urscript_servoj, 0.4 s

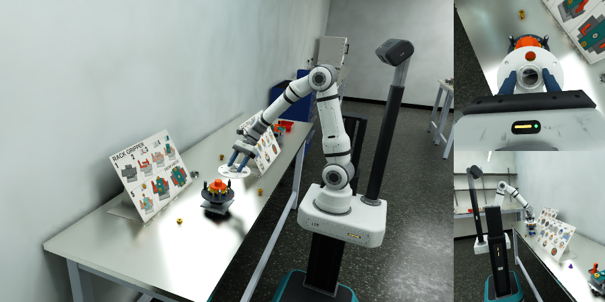R joints 97 12 127 -122 -47 -122, 141 -440 157, 59 -23 -77, -34 -94 2, 55. Torso joints 484. Base. Camera 1376 111 763, -84 -40 -36, -45 89 4
servoj([1.7009, 0.2166, 2.2183, -2.1266, -0.8134, -2.1235])
rq_move(128)
set_torso([0.484])
set_base([0.000, 0.000, 0.0000])

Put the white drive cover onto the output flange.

servoj([1.5683, 0.2540, 2.1736, -2.0685, -0.7447, -2.0485])
rq_move(151)
set_base([0.000, 0.000, 0.0001])
